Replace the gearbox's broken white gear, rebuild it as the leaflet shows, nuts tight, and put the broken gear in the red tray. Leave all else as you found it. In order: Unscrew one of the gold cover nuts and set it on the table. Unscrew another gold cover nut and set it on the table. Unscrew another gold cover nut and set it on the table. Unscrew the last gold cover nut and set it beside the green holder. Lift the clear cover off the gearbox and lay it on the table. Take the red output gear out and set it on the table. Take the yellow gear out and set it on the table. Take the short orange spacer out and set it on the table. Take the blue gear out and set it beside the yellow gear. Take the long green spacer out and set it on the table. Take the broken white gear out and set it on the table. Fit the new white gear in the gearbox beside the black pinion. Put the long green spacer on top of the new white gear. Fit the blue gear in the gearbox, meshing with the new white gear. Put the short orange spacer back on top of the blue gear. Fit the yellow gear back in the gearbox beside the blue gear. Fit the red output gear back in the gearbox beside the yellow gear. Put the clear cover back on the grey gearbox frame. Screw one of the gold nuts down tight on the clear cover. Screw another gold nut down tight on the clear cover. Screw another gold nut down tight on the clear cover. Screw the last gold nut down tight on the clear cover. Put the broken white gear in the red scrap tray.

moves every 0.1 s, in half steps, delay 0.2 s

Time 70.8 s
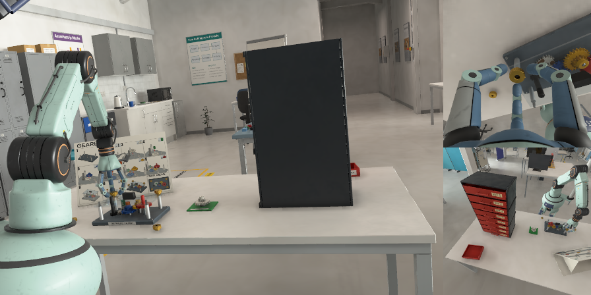C509 R381595640500600499536499407040t500472647i524514646m475514647e388476574

Rt500505500i496498500m505497500
hold
Rt500505500i496498500m505497500
Rt500505500i496498500m505497500
Ri496498500
Rt500503499i496498499m505497498
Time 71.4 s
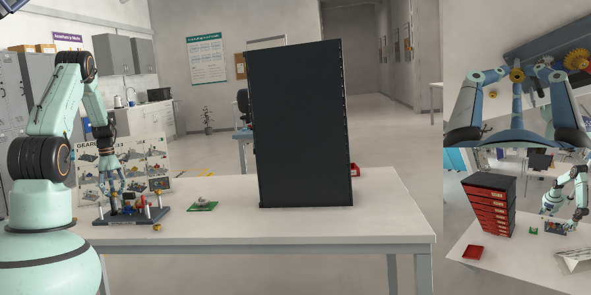C509 R381595640500600499536499407028t500479647i519511646m481511647e388476574

Rt500509496i489493495m511494494
Rt500512494i486492492m514492492
R500500500500478500500t500510495i488493493m512493493
R500498500501440502500t500511495i487493493m513493493
R499498498501414502500t500512494i486491492m516492491
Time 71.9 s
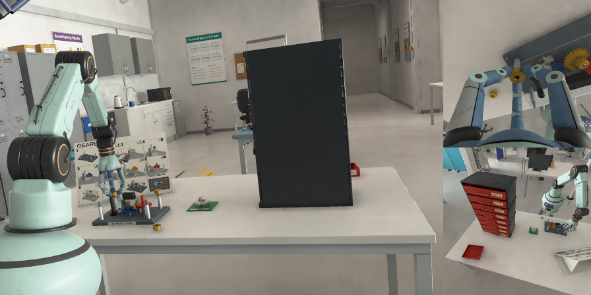C509 R381595640500600499543499410021t500481646i516510645m484509646e388476574

R499498498500406500500t500515493i483489490m519490489
R500498500498404501500t500517491i480488487m521488487
R500498500498404501500t500519490i477487485m523487485
R500498500500404500500t500520490i476487485m524486484
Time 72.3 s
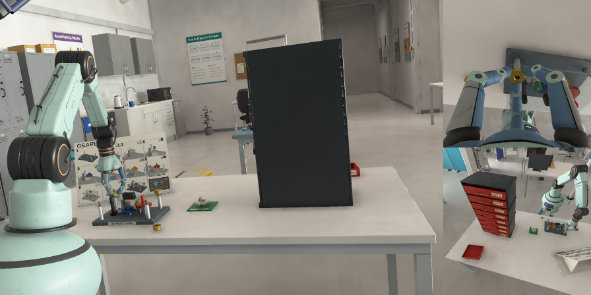C509 R381595640500600500591500458021t500482646i516509645m485509645e388476574

R499498498500402500500t500520489i476487484m525486483
R499498498498404501500
R500498500498406501500t500519490
R500498500501406502500
